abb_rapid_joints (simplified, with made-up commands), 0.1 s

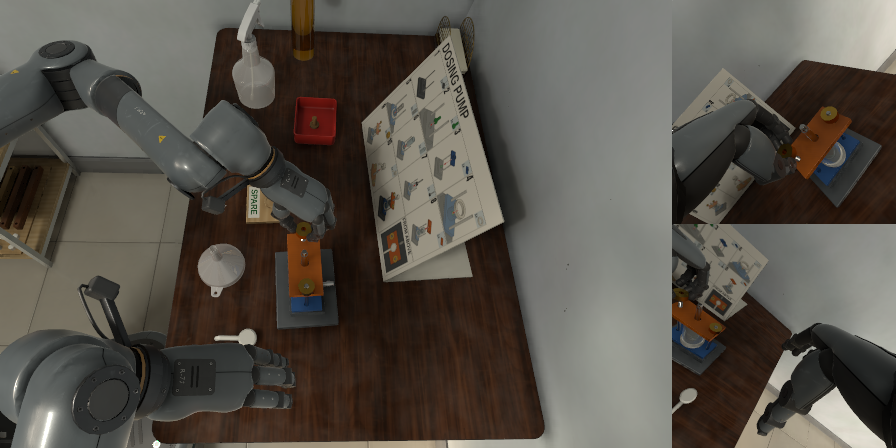R joints 86 77 -55 122 -106 92 -107, 483 -126 284, 5 -2 -100, 98 -18 6, 96, tips 17 -13 122, 29 103 124, 6 107 125, -18 107 121. L joints 60 57 -49 110 64 -70 33, 619 97 189, 0 0 -100, -86 50 1, 19, tips 16 -30 123, 25 -65 125, 6 -66 125, -14 -60 121. Torso joints 544. Camera 555 -217 844, 17 42 -89, 96 -27 5
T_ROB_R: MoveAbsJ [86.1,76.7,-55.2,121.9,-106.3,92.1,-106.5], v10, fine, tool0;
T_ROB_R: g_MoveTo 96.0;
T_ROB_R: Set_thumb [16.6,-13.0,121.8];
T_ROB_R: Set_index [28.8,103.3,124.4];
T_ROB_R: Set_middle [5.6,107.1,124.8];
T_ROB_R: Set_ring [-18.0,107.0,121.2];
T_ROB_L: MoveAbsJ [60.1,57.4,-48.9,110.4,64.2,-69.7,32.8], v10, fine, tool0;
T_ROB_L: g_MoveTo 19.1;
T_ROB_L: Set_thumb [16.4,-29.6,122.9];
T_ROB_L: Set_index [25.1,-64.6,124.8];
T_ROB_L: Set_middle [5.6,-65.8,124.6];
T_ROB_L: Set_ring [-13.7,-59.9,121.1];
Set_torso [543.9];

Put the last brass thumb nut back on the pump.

T_ROB_R: Set_thumb [16.8,-12.7,121.9];
T_ROB_R: Set_index [29.0,106.2,123.2];
T_ROB_R: Set_middle [5.6,106.9,124.7];
T_ROB_R: Set_ring [-18.2,106.9,121.2];
T_ROB_L: MoveAbsJ [59.5,57.5,-49.1,110.7,63.6,-69.3,32.9], v40, fine, tool0;
T_ROB_L: g_MoveTo 4.3;
T_ROB_L: Set_thumb [18.5,-46.7,117.8];
T_ROB_L: Set_index [24.2,-53.5,121.3];
T_ROB_L: Set_middle [5.6,-58.9,122.3];
T_ROB_L: Set_ring [-13.8,-59.8,121.1];
